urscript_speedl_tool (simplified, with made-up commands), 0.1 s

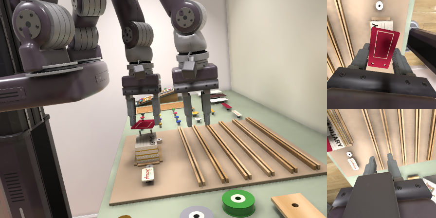R 59 171 565, 0 100 7, 100 0 -1, 29. L -74 185 659, -5 100 -8, -99 -4 13, 55. Base. Camera 292, -3 23 97, 99 12 0

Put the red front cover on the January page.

right: speedl(in_tool([-0.037, 0.013, 0.008, 0.02, -0.19, -0.35]), a=5)
right: rq_move(175)
left: speedl(in_tool([0.032, 0.003, 0.048, 0.14, -0.23, -0.51]), a=5)
left: rq_move(116)
set_base([0.000, 0.000, 0.00])
